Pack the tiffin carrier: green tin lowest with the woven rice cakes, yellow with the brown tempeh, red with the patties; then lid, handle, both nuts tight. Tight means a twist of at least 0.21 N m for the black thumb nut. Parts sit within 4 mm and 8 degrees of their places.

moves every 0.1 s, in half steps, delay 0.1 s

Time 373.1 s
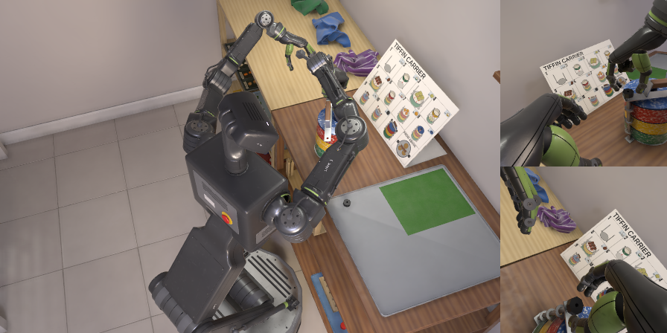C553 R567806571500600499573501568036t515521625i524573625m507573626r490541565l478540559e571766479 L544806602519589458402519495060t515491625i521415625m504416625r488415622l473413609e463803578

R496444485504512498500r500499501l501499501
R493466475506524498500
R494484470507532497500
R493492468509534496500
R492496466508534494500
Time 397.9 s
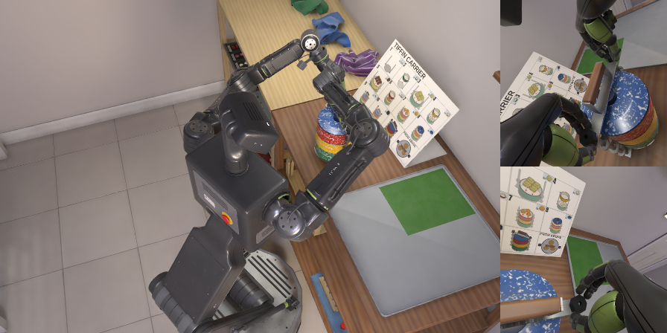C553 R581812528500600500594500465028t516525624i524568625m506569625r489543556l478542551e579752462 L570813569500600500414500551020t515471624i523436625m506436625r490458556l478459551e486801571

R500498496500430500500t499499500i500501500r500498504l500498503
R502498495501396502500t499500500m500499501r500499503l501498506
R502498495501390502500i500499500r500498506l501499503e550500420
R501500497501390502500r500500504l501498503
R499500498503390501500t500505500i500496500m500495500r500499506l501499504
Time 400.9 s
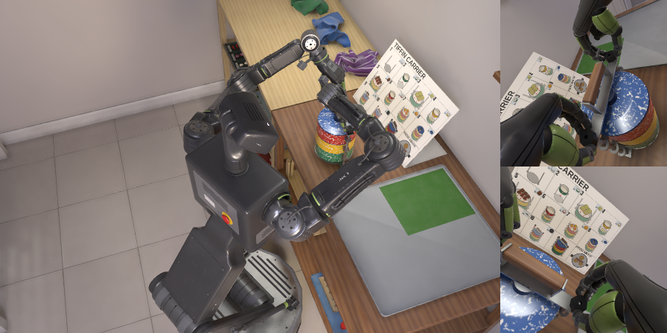C553 R581812528500600500598500518019t513530624i524565625m506564625r490540560l479540554e587751450 L570813568500600500414500551020t515472624i524436625m506437625r490458556l478459551e486801571

R499494498499612498500t500499500i500501500m499500500r500500501l500499501
R498494496499556498500t500497500i500503500m500502500
R498496496500466500500m500502500
R500498496501410502500m500501499e539488438
R502498495501394502500
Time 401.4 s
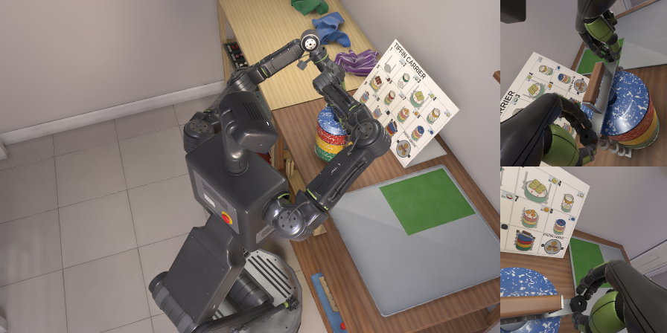C553 R581812528500600500599500485025t513528624i524568625m506567625r490540561l479539555e580752461 L570813569500600500414500551020t515472624i524436625m506437625r490458556l478459551e486801571

R501500497500390500500i500499500
R499502498500390500500t502500501i500501501m500501501r500500503l500500502e555526415
R499500498501392502500t502503501i500497501m501497501r500500505l500500504
R500500496501394502500i500496500l500500504
R501498497503442501500t501509498i500495499m500496499r500500501l500500502e526528458
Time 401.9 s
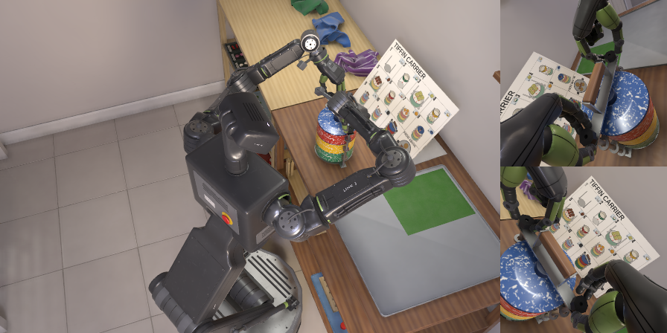C553 R580812528500600499565500576024t515528625i524567626m506566625r490540565l479539558e593755439 L570813569500600500414500551020t515472624i524436625m506437625r490458556l478459551e486801571

R501498497501526502500t501517495i499493498m499493497r500500497l500501498
R497498499500584500500l501500497
R498498501500606500500t500514496i499493498r500500497l501501497e451460580
R500496500499610498500t501512496i499494498r500500497l501501498
R501496497499612498500t501511497l500501498 Lt502489498i499503499m500505498
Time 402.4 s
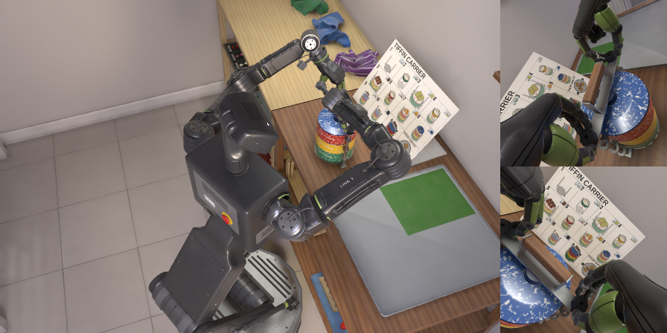C553 R580812528500600500595500532020t515530624i524564625m506565625r490540562l479540556e587751449 L570813568500600500414500551020t515472624i524436625m506437625r490458556l478459551e486801571

R500496496499612498500i499496499m500494498r500500497l500500498e444498587
R498494496499610498500t501511497l500500498
R498494494499588498500r500501497l500501498
R498494494500546500500t501510498l500501498
Rt501509498m500494498l500501498
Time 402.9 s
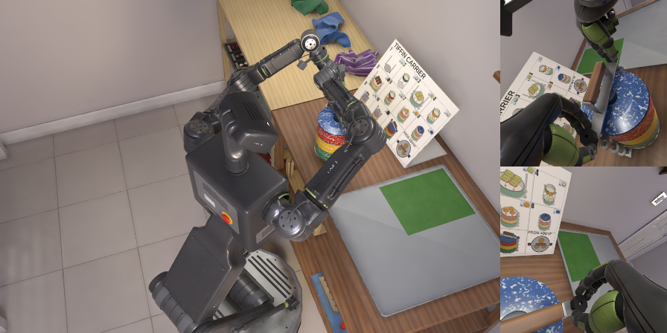C553 R581812528500600500588500453020t515530624i524564625m506566625r490541558l479541553e577753465 L570813569500600500414500551020t516471624i523435625m507437625r490458556l478459551e486801571

Rm500495498r499501499
Rt500508498i500497499m500496499
R498496496500500500500t500504499i500498499m500498499r500501500
R498498496500504500500t500501500i500499500m500499500r501499500e491494504
R500498496500490500500t500498500i500502500m500502500e489480494
R501498497500452500500t500496500i500504500m500504500l500500501e506474469
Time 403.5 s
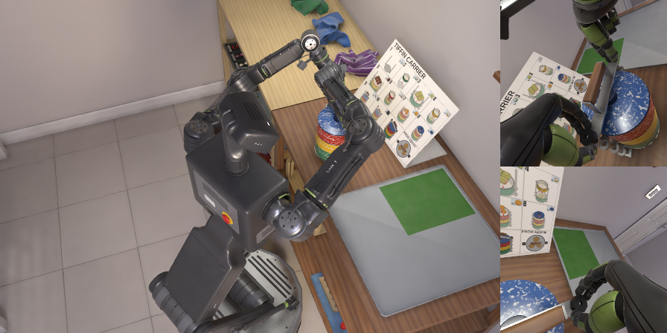C553 R581812528500600500587500450022t515529625i524565625m506566626r491541557l478542551e575751466 L570813569500600500414500551020t516471624i523435625m507437625r490458556l478459551e486801571

R500498496501422502500 Lt500490497i500504499
R500500496501412502500m500501500
R501500497503410501500t500498500r500499502l500499502
R501500497502410499500t500499500r499501505l500498503
R499498498500410500500r499500505l500500503
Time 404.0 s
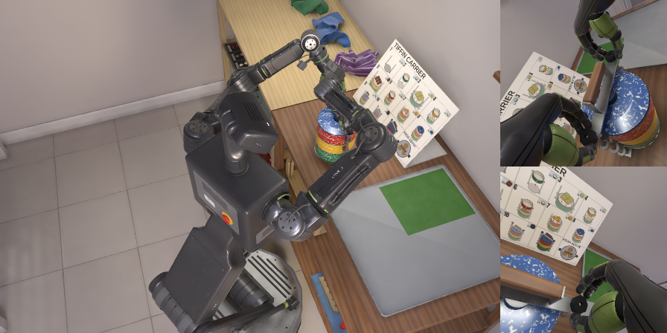C553 R581812528500600500599500513029t515525625i524569625m506569625r491540557l478541552e583749453 L570813569500600500414500551020t516471624i524435625m507437625r490458556l478459551e486801571

R499500498501410502500l501499504
R500500496501410502500t500505500i500496500m500495500r500499505l501499505e544534431
R500500496501412502500
R499498498503448501500t500502500i500498500m500499500r500500503
R499498498503524501500t500506499i499499500m500498499
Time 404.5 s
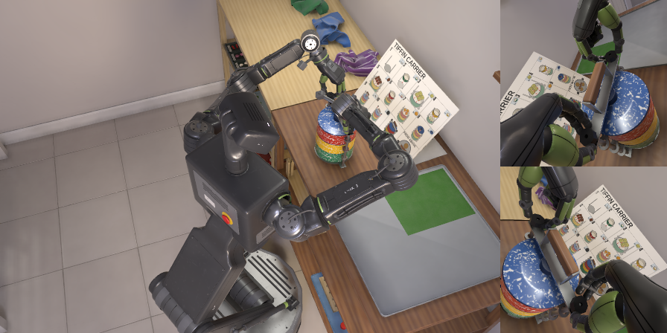C553 R580812528500600499557500582024t515527625i524566625m506565626r490540565l479539559e595757435 L570813568500600500414500551020t516471624i524435625m506437625r490458556l478459551e486801571

R499496498500582500500t500513496i499496499m500496498r500500497l500500497e464462557
R498496501499606498500t501518494i499494498m500493497l501500497
R498496501499612498500t503515495r500500497
R500494500499612498500t503516495i499493498m499492497r500500497l501501497e440482593
R499494498499612498500t502509498i499496499m500495499r500500499l500500499
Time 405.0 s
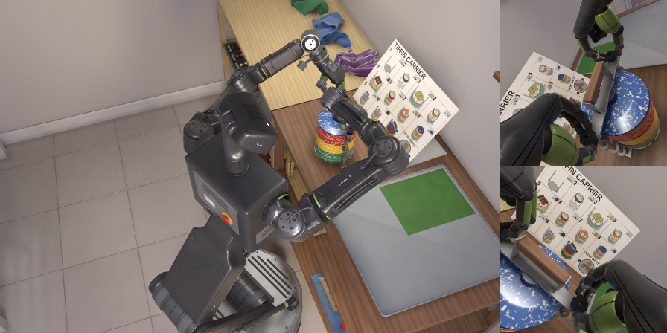C553 R581813528499600500597500524020t513530624i524564625m506565625r490540563l479539557e584750453 L570813568500600500414500551020t516472624i524436625m506437624r490458556l478459551e486801571

R499492498499612498500t500502500i500499500m500499500r500500501l500500501
R499494498499578498500t500498500i500502500m501502500e462510558
R499494498500496500500t501497500i500503500m500503500l500500501
R498496496500424500500i500503500
R499498494501396502500i500501500e548494425 Lt499490498
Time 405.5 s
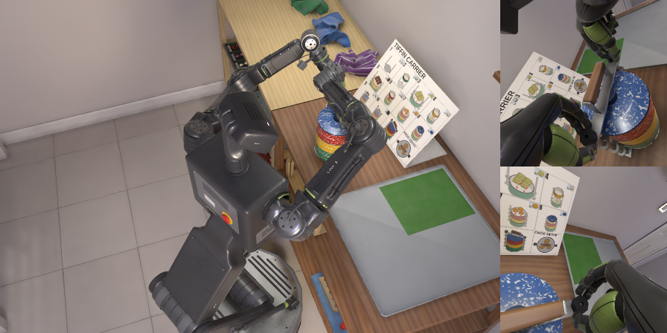C553 R581812529500600500595500470025t513527624i524566625m507568626r490540563l479539557e578751462 L570813569500600500414500551020t516471624i524435625m506437625r490458556l478459551e486801571

R500500496501390502500r500500501l500500501
R501498497501390502500t501499500i500501500m500501500r500500502e556518413
R499500498503392501500t501504500i500496500m500496500r500500503l500500502
R499500498503394501500t501505499i500499500m500497499r500500501
R501500497503420501500t501504500i500496500m500496500r500500501e535538446
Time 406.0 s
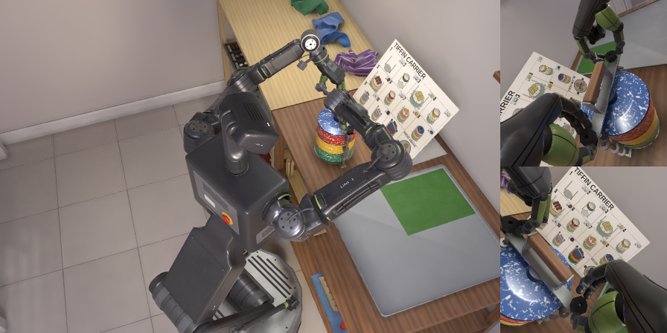C553 R580812528500600500576500565027t514526624i524567625m506568625r490540565l479539558e592753440 L570813568500600500414500551020t515471624i524435625m506437625r490458556l478459551e486801571

R501498497500500500500t500507499i499499500m500498499r500500499
R501498497500572500500t500515496i499495499m500494498r500500497l500500497
R498498501500604500500t501521493i499492497m499491496l501500497e453462577
R500498500499610498500t502518494r500500497
R500496500499612498500t503519494i499492498m499489496r500500497l501501498
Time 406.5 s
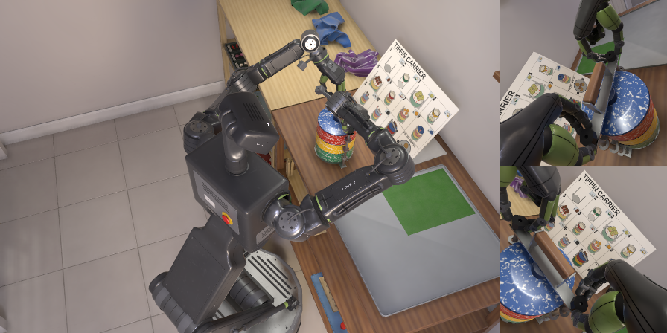C553 R580812528499600500583500556020t515530624i523564625m506565625r490540563l479539557e591752443 L570813568500600500414500551020t515472624i524436625m506437624r490458556l478459551e486801571

R501494497499612498500t502513497i499495499m500493498r500500498l500500498e441492591 Li499502500
R501494497499612498500t500504499i500499500m500498499r500500501l500500501
R498496496499592498500t500499500i500502500m500502500
R498496496500512500500t500498500i500503500m500503500
R500496496501432502500e527488456 Lt499492498i500503499
